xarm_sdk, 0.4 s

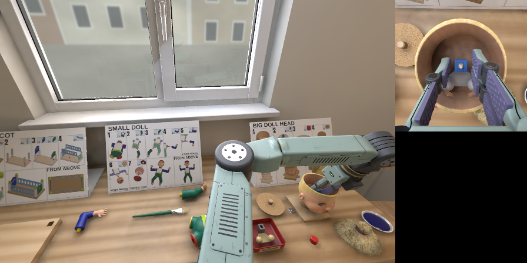R 780 -239 122, 32 17 -93, 47 -88 0, 30. Base. Head 20 28. Camera 242 31 574, 83 30 -47, 34 -94 0
arm.set_servo_cartesian([780.4, -239.0, 121.9, -180.0, -21.1, 28.3])
arm.set_gripper_position(213)
base.move(0.0, 0.0, 0.0)
head.move(20.1, 28.0)

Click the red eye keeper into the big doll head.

arm.set_servo_cartesian([780.4, -239.0, 135.1, -180.1, -21.2, 28.3])
base.move(-0.1, -0.1, 0.0)
head.move(20.0, 28.0)
